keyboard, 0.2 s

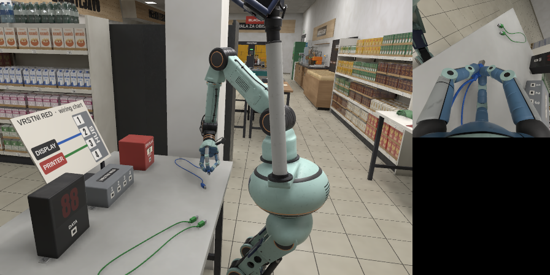R 21 517 1236, -1 55 -83, -96 -25 -15, 5, tips 0 -14 147, 4 3 144, -10 9 147. Base. Camera 599, 1 29 96, 100 -2 0

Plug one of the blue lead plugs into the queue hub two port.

> a18 r16 s11 k2 e10 l5 x5 index 0 -1 -1 middle 1 -1 -1
